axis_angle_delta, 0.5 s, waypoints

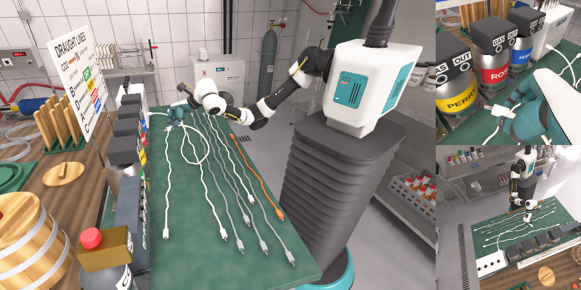R 523 -464 994, 53 4 -85, 8 -100 0, 5, tips 16 32 124, 16 58 125, 7 45 63, -10 43 56, -22 42 50. Base. Camera 842 306 1444, -49 -67 -56, -81 59 -1

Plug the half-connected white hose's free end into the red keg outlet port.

position: -2.6 -10.2 4.2; rotation: -0.01 0.01 -1.00 18.8; gripper: 0.0; thumb: 0.5 3.3 -1.5; index: 0.6 -3.1 -1.6; middle: 0.0 0.0 0.0; ring: 0.0 0.0 0.0; little: 0.1 0.0 0.0
base: 0.0 0.0 0.0
